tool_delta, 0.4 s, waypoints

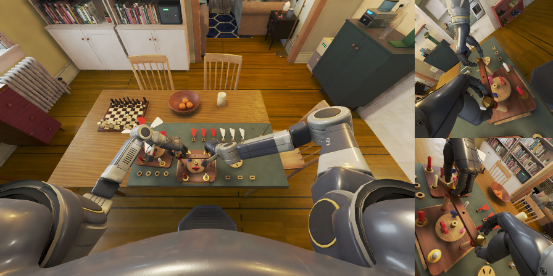R 21 681 318, 0 100 0, -50 0 87, 34, tips 15 22 124, 23 72 126, 7 71 126, -10 40 66, -22 39 60. L -157 681 319, 1 100 0, -99 1 -14, 34, tips 15 -22 124, 24 -71 126, 6 -71 125, -10 -41 66, -22 -39 59. Base. Head 0 58. Camera 872, 0 85 53, 100 0 0

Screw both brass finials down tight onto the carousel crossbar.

R500500500500500500483t500508500i500489500m500489500r500500499l500500500 L501500502500500500483t500492500i500512499m500509500r500500500l500500500 B500500500
